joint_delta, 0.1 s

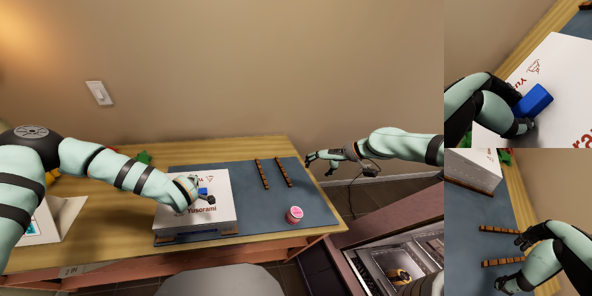R joints 87 102 -110 106 145 -36 -47, 411 -409 201, 0 0 -100, 71 71 0, 55, tips 13 5 104, 18 73 105, 3 74 105. L joints 89 39 -104 124 63 -92 146, 401 57 137, 3 -1 -100, -100 0 -3, 20, tips 13 -21 104, 18 -54 106, 4 -54 105. Torso joints 331. Base. Camera 100 -11 645, 72 -8 -69, -10 -99 0

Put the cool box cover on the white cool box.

R500500500499501499500499t500500500i500501500m500500500 L492493496494492499503485t501484496i499512496m499504499 B500500500
